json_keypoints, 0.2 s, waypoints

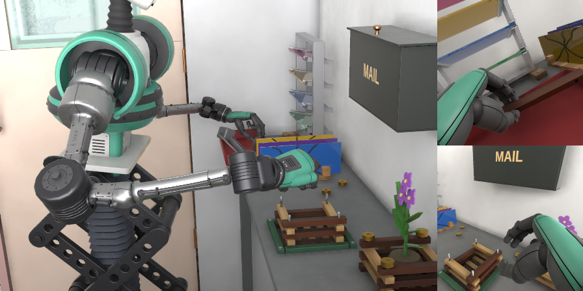R 454 -297 213, 7 70 -71, 84 34 43, 32, tips 15 23 125, 24 71 126, 6 70 125, -10 40 66, -22 39 59. L 363 572 49, 49 -31 -81, -85 4 -53, 8, tips 15 -35 124, 24 -58 125, 6 -58 125, -10 -43 56, -22 -42 51. Base. Camera 402 -1432 641, -8 95 -29, 100 8 -4
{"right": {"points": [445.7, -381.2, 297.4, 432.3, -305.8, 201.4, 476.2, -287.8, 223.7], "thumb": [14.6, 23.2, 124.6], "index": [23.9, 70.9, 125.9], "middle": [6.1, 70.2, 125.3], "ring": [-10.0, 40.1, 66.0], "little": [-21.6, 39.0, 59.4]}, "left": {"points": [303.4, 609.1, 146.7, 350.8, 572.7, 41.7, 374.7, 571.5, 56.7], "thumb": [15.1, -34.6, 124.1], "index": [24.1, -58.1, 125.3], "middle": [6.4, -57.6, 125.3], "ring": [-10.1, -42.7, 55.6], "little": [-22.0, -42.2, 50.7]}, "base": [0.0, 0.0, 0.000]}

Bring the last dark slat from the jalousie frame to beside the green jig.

{"right": {"points": [445.7, -381.4, 297.5, 432.2, -306.0, 201.5, 476.2, -288.0, 223.8], "thumb": [14.8, 23.2, 124.6], "index": [23.9, 71.1, 125.9], "middle": [6.0, 69.8, 125.3], "ring": [-10.0, 40.0, 65.3], "little": [-21.3, 38.9, 59.5]}, "left": {"points": [304.7, 612.7, 131.8, 357.6, 572.0, 31.6, 374.0, 570.4, 42.9], "thumb": [16.5, -51.1, 118.4], "index": [22.4, -49.8, 122.6], "middle": [5.4, -50.9, 122.2], "ring": [-10.2, -42.9, 55.3], "little": [-21.5, -41.8, 51.1]}, "base": [-0.1, -0.1, 0.000]}
